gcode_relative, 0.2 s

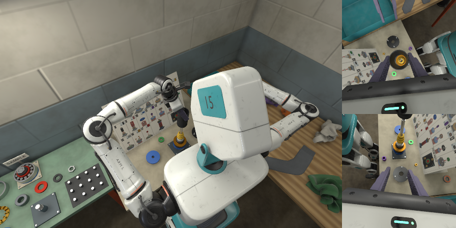R 357 -315 1032, 7 57 -82, 99 -12 0, 56. L 375 -97 1141, -9 -41 -91, -98 21 0, 58. Base. Camera -60 246 1856, 52 -31 -80, -50 -87 2

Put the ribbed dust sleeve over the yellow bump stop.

T2 G91 G1 X-0.3 Y-0.1 Z-40.9 A0.0 B0.0 C0.0 S48.2
